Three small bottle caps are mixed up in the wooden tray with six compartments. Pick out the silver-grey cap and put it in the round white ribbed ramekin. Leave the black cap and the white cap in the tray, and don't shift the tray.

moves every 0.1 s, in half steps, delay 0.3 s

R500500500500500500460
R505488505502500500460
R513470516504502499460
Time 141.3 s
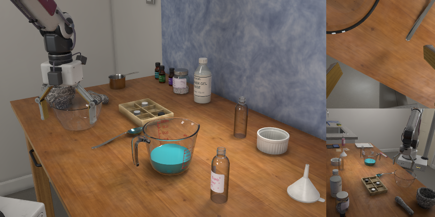C522 R429602485500600500597500475144

R531450539509502498460
R550438562512504495460
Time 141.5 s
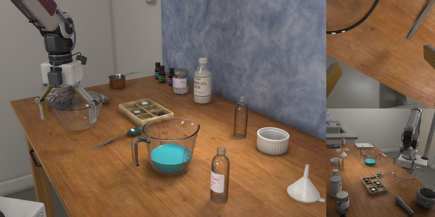C522 R429602485500600500597500475142

R570438584516504496460
R581448597518504494460
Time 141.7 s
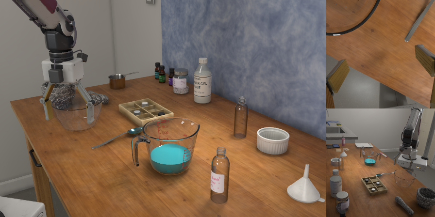C522 R431598488500600502597500474104

R588462603522506493460
R591478606522506493466
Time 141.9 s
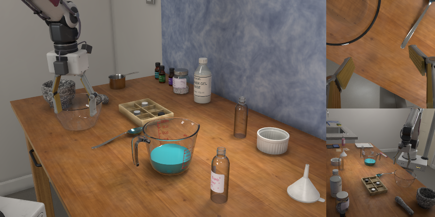C522 R437593494502600506596500473084

R590492607523506491500
R592504610523506491500
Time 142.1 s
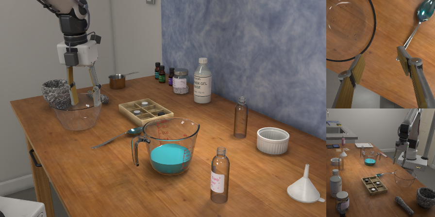C522 R444589503503599512596500472048

R588518607523506491500
R589534605525506492500
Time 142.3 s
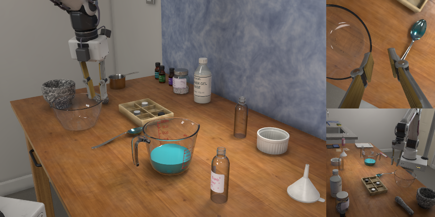C522 R452587511506598518595500470029

R581554597522504493500
R573574587522504493500
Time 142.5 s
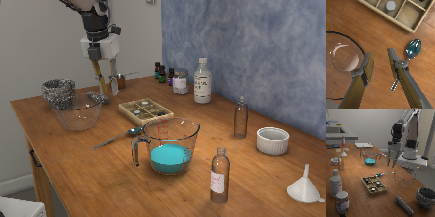C522 R460588521508597524595500469029

R555580568518504494500
R536576544516504496500
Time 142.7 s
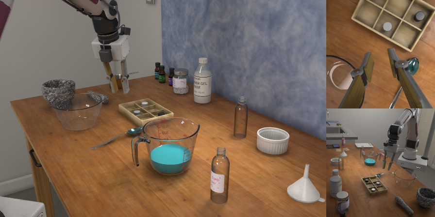C522 R467592529510595530594500467029

R517554523
R506532508
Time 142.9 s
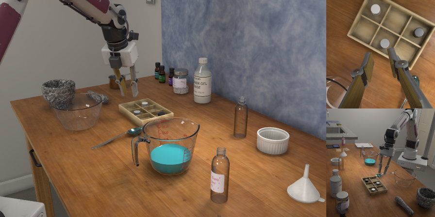C522 R473599536512593534594500466029

hold
R500502500
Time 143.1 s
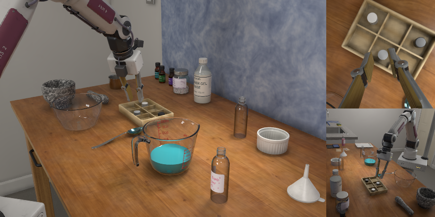C522 R475604538513592537594500465029

hold
hold
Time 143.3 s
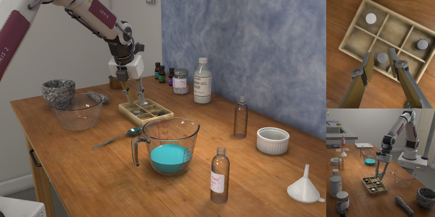C522 R475606538514592538594500465029

R501508502
R502520507
R504532509
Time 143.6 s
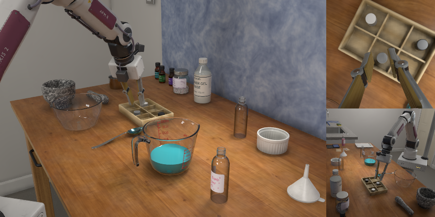C522 R475606538514591538594500465029

R502532507
R501528504
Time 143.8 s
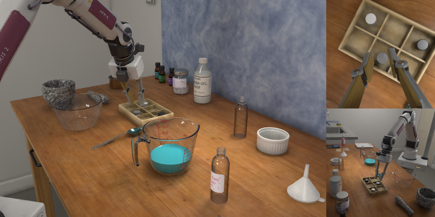C522 R476607539514591538594500465029

R500524502
R498522500
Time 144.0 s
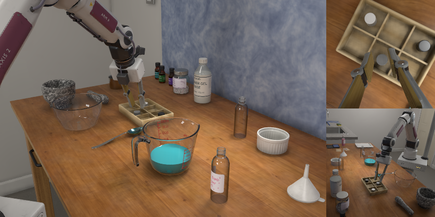C522 R476610540514592538594500465029

hold
R500506500
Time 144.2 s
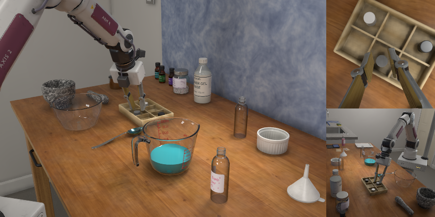C522 R476612540514591538594500465029

hold
R500500500500500500491
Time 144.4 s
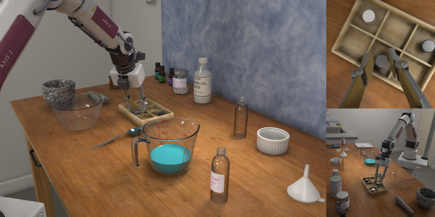C522 R476614540514592538594500465029

hold
hold
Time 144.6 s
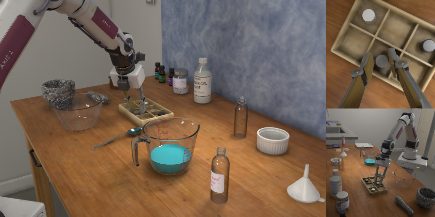C522 R476614540514591538594500465029

hold
hold
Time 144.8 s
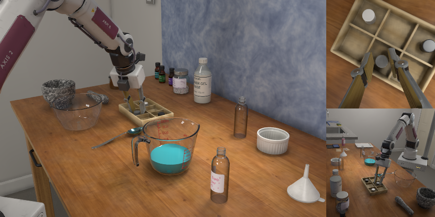C522 R476614540514591538594500465024

R500500500500500498495
hold
hold
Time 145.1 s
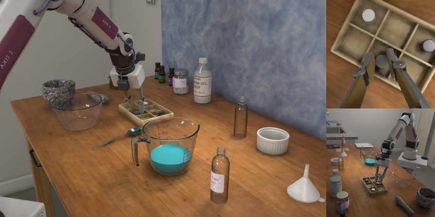C522 R476614540514591538594500465023

hold
R500486500
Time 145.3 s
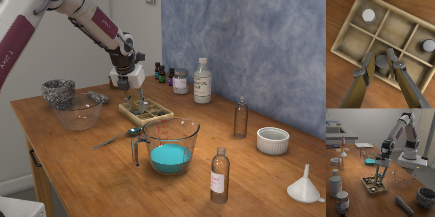C522 R476614540514591538594500465023

R502466499
R512434495500504500500
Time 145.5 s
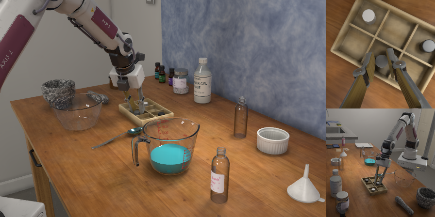C522 R476614540515591538594500465023

R522410487500508502500
R541394477500512502500
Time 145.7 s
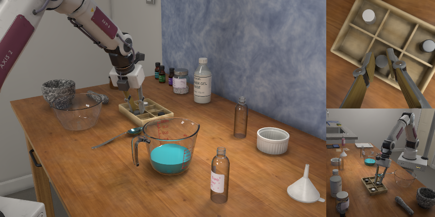C522 R476613540515591538594500465023

R556392467500514500500
R575402457500518500500
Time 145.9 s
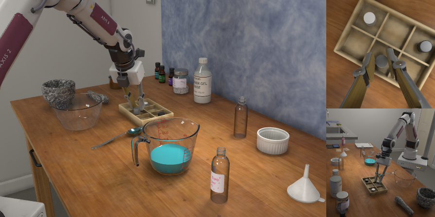C522 R477607539515591538593500464023

R583412449500520500500
R595424444500522500500
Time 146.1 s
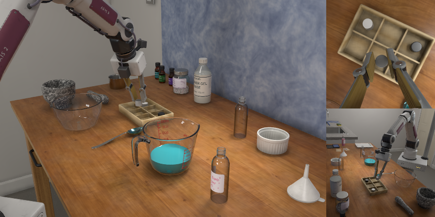C522 R480598537516591538592500461023

R599432443500522498500
R604442440499522498500
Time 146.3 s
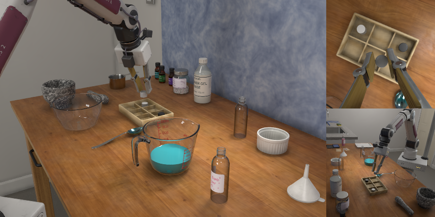C522 R486589533518591537590500456023

R606450438499522498500
R609458435500524498500
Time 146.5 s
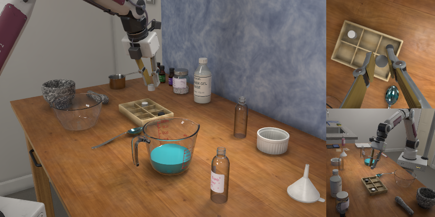C522 R494583528520591536587501451023

R611464435500524498500
R612472433502524499500
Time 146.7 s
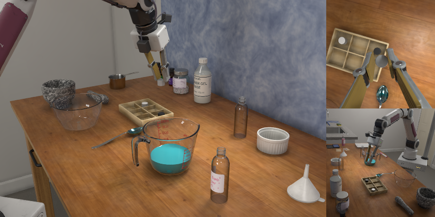C522 R503578523522591535584500445023

R614476434503524497500
R614484432503524495500
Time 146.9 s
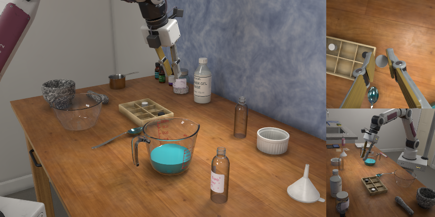C522 R512574517525591533580500440023

R614488432503524495500
R614498432503524495500
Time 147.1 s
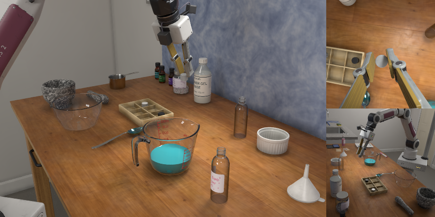C522 R522572512527591532575500434023

R614504432503524497500
R614512434503524497500
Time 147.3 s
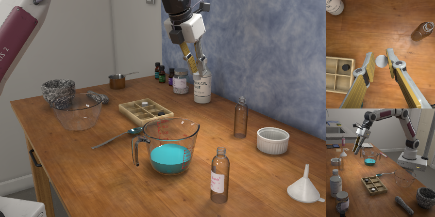C522 R531570506531590531570500429023

R614522434501522496500
R611534435500522498500
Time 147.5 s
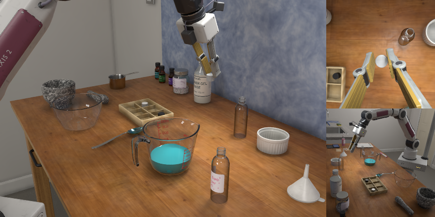C522 R541570500534589529565500424023

R607546436500520498500
R600562441500520498500
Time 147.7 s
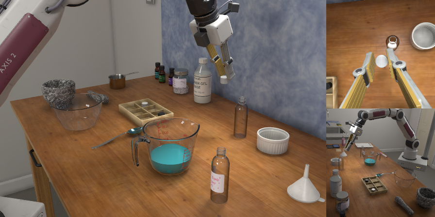C522 R550571494536589528560501420023

R592576445500518500500
R575594455498514501500
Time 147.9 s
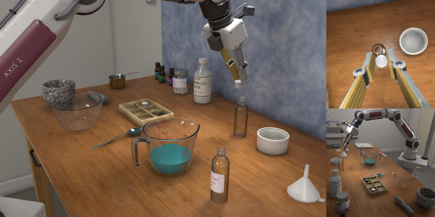C522 R560574488538589525555500416023

R561602464497508505500
R539592477
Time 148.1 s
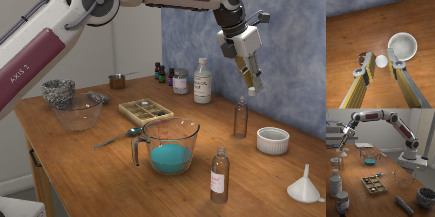C522 R568579483539589523550500413023

R522572487497502503500
R507542496
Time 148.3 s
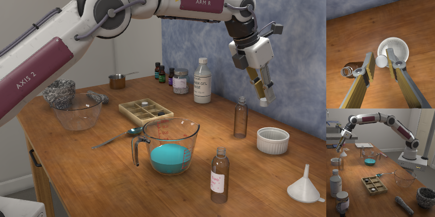C522 R575587479539590521546501411023

hold
hold
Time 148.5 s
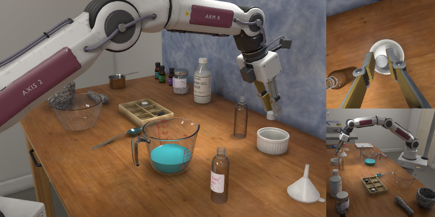C522 R578595477538590520546500411023

hold
R500500500
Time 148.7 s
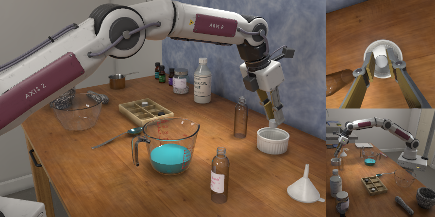C522 R579599476538591519545500411023

R500502500
R500516500500500502500
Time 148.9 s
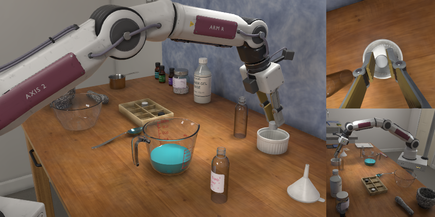C522 R579599477538591519545500411023

R498532500
R498552500
R498562500500500502500
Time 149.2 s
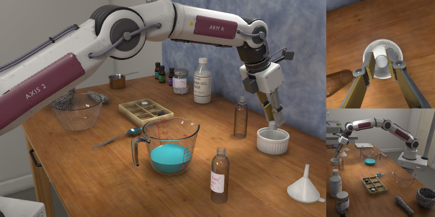C522 R579600477538591519545500411023

R500558500
R500544500
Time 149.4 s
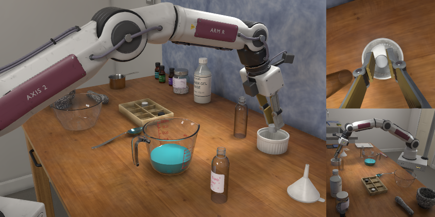C522 R578603477537591519545500411023

R500528500
R500516500
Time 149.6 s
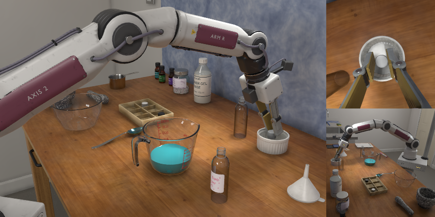C522 R578609477536591519545500411023

R500510500
hold
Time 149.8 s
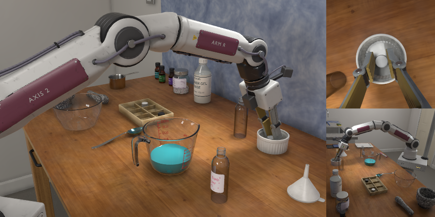C522 R578612476536591519545500411023

hold
hold
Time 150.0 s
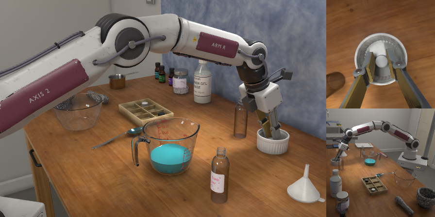C522 R578613476536591519545500411023

R500500500500500500510
R500500500500500500508
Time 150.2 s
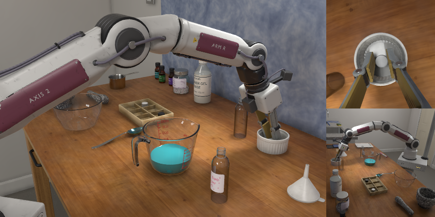C522 R578613476536591519545500411023

hold
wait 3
R500496500
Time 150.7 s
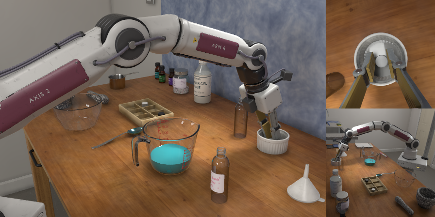C522 R578613476536591519545500411031

R498484500
R494466499
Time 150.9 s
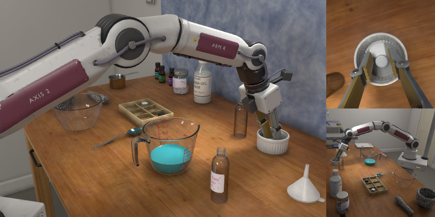C522 R578613476536591519545500411031

R485438492
R474418487
R466406481
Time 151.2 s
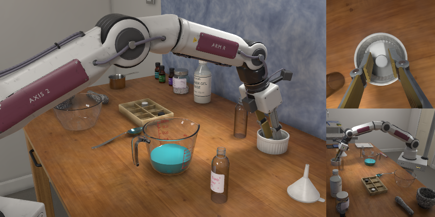C522 R578612476536591519545500411031

R462408480500500502538
R466426481
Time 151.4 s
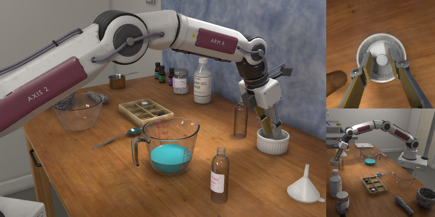C522 R577607476536591519545500411031

R473446485
R484470492
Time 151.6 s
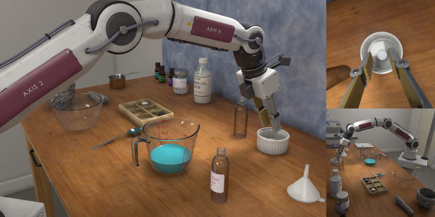C522 R574599474537591519545500411031

hold
hold
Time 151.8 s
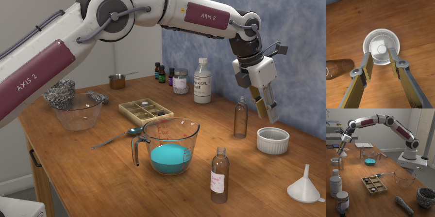C522 R571592473536591519545501411045

hold
hold
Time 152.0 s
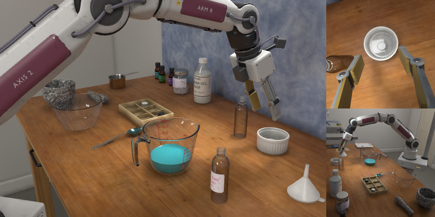C522 R570589472536591519545501411069

hold
hold
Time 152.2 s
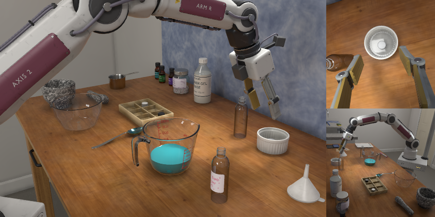C522 R569589472536591519545501411069

hold
hold
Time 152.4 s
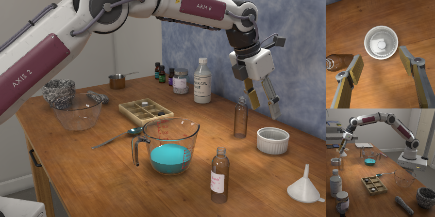C522 R569589472536591519545501411069

hold
hold
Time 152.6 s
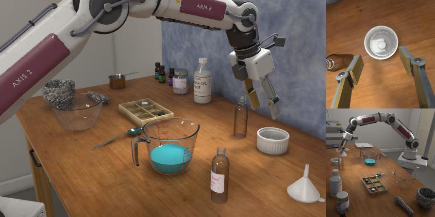C522 R569589472536591519545501411069

hold
hold
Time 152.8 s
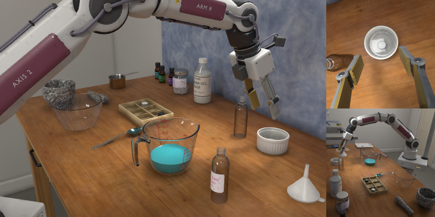C522 R569589472536591519545501411069

done
